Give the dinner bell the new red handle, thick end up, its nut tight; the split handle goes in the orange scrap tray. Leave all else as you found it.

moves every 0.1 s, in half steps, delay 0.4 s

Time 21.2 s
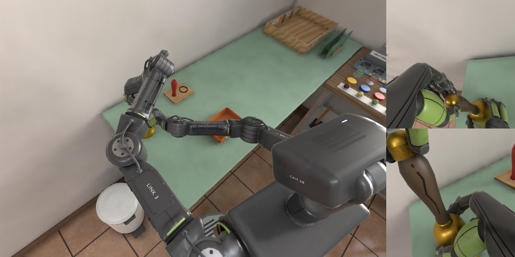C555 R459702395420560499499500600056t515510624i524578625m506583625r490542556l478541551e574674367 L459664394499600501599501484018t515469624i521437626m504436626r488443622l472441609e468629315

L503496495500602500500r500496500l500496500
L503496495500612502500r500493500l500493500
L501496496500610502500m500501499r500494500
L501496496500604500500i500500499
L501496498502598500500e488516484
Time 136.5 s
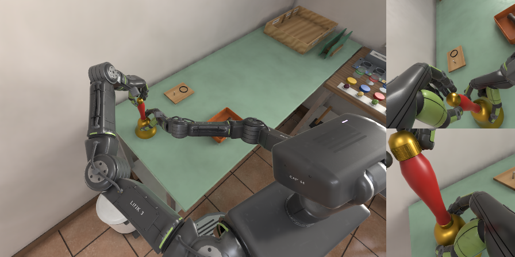C555 R459701394420560500499499600055t515510624i524577626m506582625r490542556l478542551e574675366 L459664393500600500449500414027t517473624i522433625m504431626r488438622l472435609e456636303

L507498502501404498500l500498500
L507498502500396498500i499500500m500501500r500499500
Rt499521497 L505498503500390498500t499501500
L505496505500388500500
L505498503500394500500t499496500i500505500m500506499r500506500l500505500
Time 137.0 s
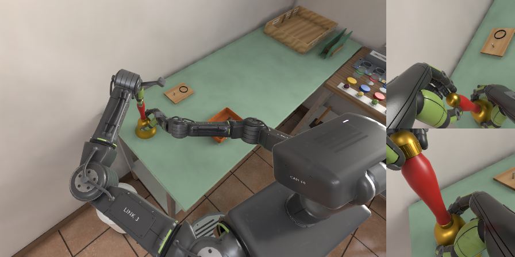C555 R459701394420560500499499600054t515510624i524577626m506582625r490542556l478542551e575674366 L459664393499600500526500403027t516474624i522433625m504431626r488432622l472430609e450633296

L504498501500414500500i500505500
L503500497498440500500i500505500m500506500r500506500l500505500
L503500497498470500500t500496500i500505500m500500499r500506500l501506500
L503500497498500500500t500499500i500501500m500501500r500505500l500506500e505494503
L503500497498528500500t501493498i499504498m500503498e479498480
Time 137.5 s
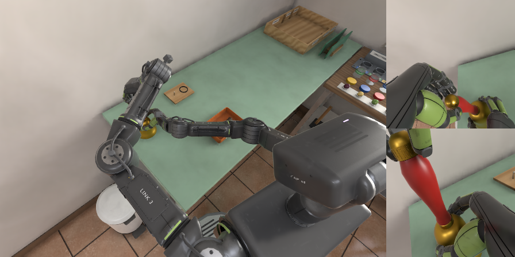C555 R459701394420560500499499600054t515510624i524577626m506582625r490542556l478542551e574674366 L460664394500600501594501467023t515472624i521435626m504435625r487434622l472432609e462629310

L503498497500552500500t501489496i499506497m500505498l500502500
L503498495500580498500
L503498495500602500500t500490497i500508498r500501500l500501500e435512435
L501496494500612500500t499489497m501505499
L501496494500610500500t499487497i500509498
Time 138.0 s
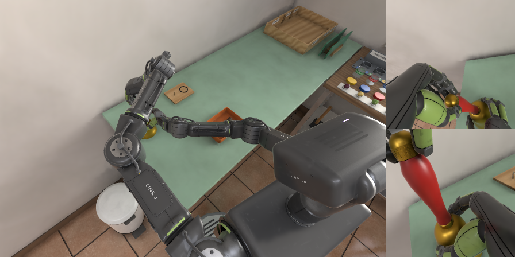C555 R460701394420560500499499600054t515510624i524577626m506582625r490542556l478542551e574674366 L460664394499600500596501472018t516470624i521437625m503436625r488442622l472440609e467628314

L499496496500604500500t499485496i499510497e473518463
L499496496500598502500m501506498
L497498497502594500500
L498498499500592500500
L498498499500586500500
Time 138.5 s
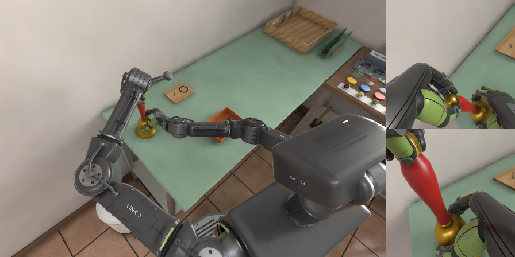C555 R460701394420560500499499600054t515510624i524577626m506582626r490542556l478542551e575674366 L460665393500600499534500406017t516469624i522437626m504436626r488443622l472441609e452632299

L500498498500572500500
L500498498500550500500t499492498i500506499m500503499
Lt500499500i500501500m500501500
L501498498500496500500t500502500i500498500m500498500r500498500l500498500e499496496
L501498498500470498500t500504500i500496500m500496500r500495500l500495500e483498479
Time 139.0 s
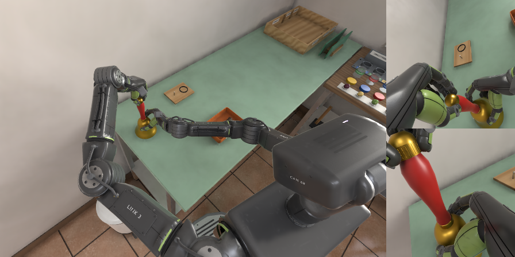C555 R459701394420560500499499600054t515510624i524577626m506582626r490542556l478542551e574674366 L460664393499600500453500412017t516468624i521437625m504436626r488443622l472441609e453636300

L501498498500444498500t499504500m500496500
L504498499500422500500m500497500
L506500501500412500500i499499500m500499500
L507496502500408498500i499499499
L507496502501406498500
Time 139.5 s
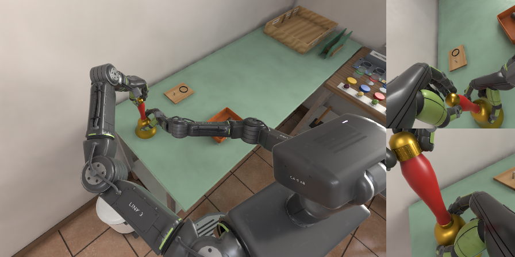C555 R459701394420560500499499600054t514510624i524577626m506582626r490542556l478542551e574675366 L459664392500600500453500412023t517472624i521433626m504433626r488440622l472438609e454635302

L507496502502402500500r500493500l500493500
Rt501520497i499490498 L505498503500394500500
L503498505500388498500t499500500i500501501r500495500
L503498503500386498500t499498500i501500500m500502499r500502500l501502500
L504498501500400500500t499494500i501505500m500506499r500506500l501506500
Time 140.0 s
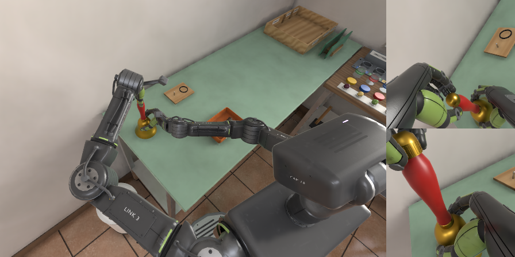C555 R459701394420560500499499600054t514511624i524577626m506582626r490542556l478542551e575674366 L460664393500600500533500406028t516474624i521432625m504431626r488438622l472436609e450632296

L504498499498424500500i500506500r500506500e565488556
L503500497498454500500t500495500m500505500r500506499l500505500
L503498497t500500499i500506500m500499500r500506499l500505500
L503498497500510500500t501496499i500503499m500502499r500504500
L503498497500536500500t501489497i500506498m500504498
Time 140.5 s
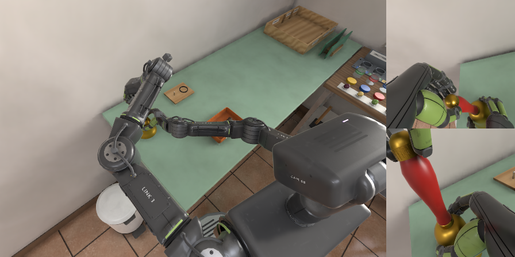C555 R459701394420560500499499600054t515510624i524577625m506582626r490542556l478542551e574674366 L460664394500600501596501472022t515471625i521434625m504435625r487435622l473434609e464628311

L503498495498566500500t502484495i499507497m500505498
L503498495498592500500t500488497i499506498m500504499e436512437
L501498494500608500500t499488497i499507498m500505499
L499498494500612500500t499487496i500508497m501505498
L499498494500608500500t499485495i500509497e461518450
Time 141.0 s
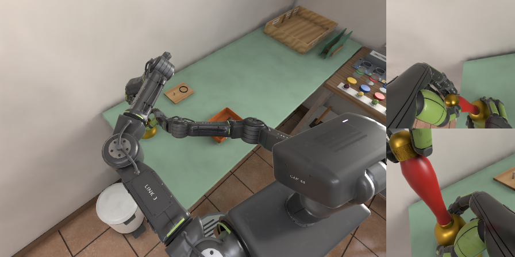C555 R460701395420560500499499600054t515510624i524577625m506582626r490542556l478542551e574674366 L460664394499600500595501468017t516469624i521437626m504435625r487442622l473439609e466627313

Re498502500 L497498497500600500500m501505498
L497496497502594500500t498485495
L499498496502594500500m500506498
L496496499500594500500
L498498500500582500500
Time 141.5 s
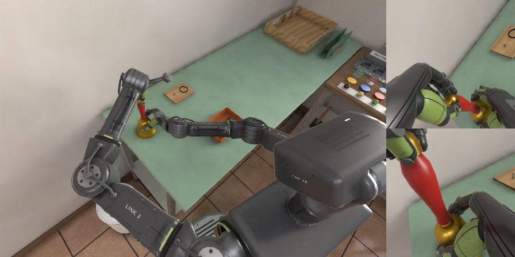C555 R460701394420560500499499600054t515510624i524577625m506582626r490542556l478542551e574674366 L460665393499600499527499404016t517467624i522437625m504435625r487442622l473440609e451631298

L500498500502566500500t498488496i499508498m500505498
L501498498502540500500t499495498i500503499m500502499
L501498498500514500500t500501500i500499500m500499500r500499500l500499500
Lt500503500i500497500m500497500r500497500l500497500
Lt500504500i500496500m500496500r500495500l500495500
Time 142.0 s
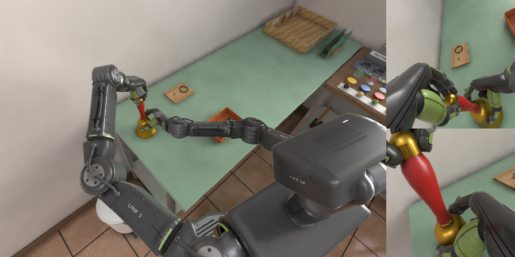C555 R459701394420560500499499600054t515510624i524577625m506582626r490542556l478542551e574674366 L460664393500600500449500414016t516467624i522437625m504435625r487442622l473440609e454636301

hold
Lm501500500
L504498499500498500500m500501500
L504498499500480500500m500501500
L504498499500458500500t499502500r500494500l500495500e477502473
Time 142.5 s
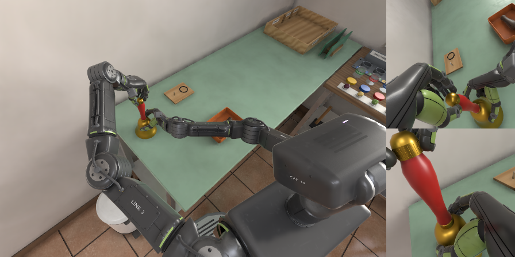C555 R459701394420560500499499600054t515510624i524576625m506582626r490542556l478542551e574674366 L459664392500600500440500420024t517471624i522433626m504432625r487438622l473436609e456635304

L503498497500436500500i499500500
L504496499500418500500r500496500
L506496501502410500500
L506496501502408500500
L506498501501406498500t499500500
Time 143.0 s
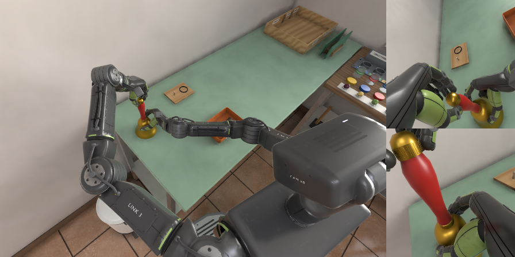C555 R459701394420560500499499600054t515510624i524576625m506582626r490542556l478542551e574674366 L459665393500600500458500409026t516473624i522432625m504432625r487434622l473432609e454636301

L507498502500398498500
L507498502500392498500
L505496503500388500500
L504498501500390500500t500496500i500505500m500505500r500506500l500505500e569482572
L504500499500410500500
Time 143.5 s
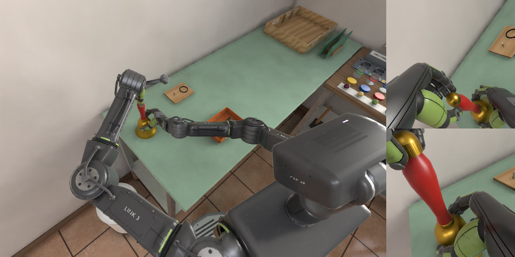C555 R459701394420560500499499600054t515510624i524576625m506582626r490542556l478542551e574674366 L459665393500600500540500408027t515474624i521432625m504432625r487432622l473430609e451632297

L504498499498434500500i500505500m500505500r500506500l500505500
L503500497498464500500t500497501i500501500m500505500r500506500l500506500
Lt500498500i500502500m500501500l500506500
Lt501492497i500506498m500503498
Lt501486495i499509497m501504497
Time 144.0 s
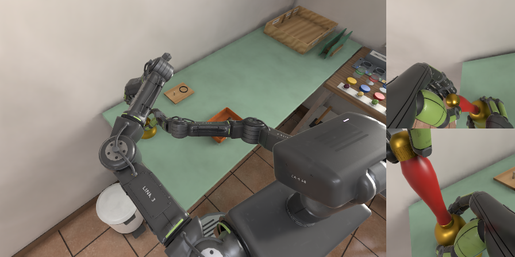C555 R459701394420560500499499600054t515510624i524576625m506582626r490542556l478542551e574674366 L460664393500600501597501476021t515471624i521436626m504436625r487437622l472434609e464628312

Lt502482494i499511496m501506497
Lt503473489i499516494m501508497
L503496497500504500500t503471488i499518494m500509497
L501496498500512500500t503470487i499519493m500510496r500501500
L501496498500522500500t503471488
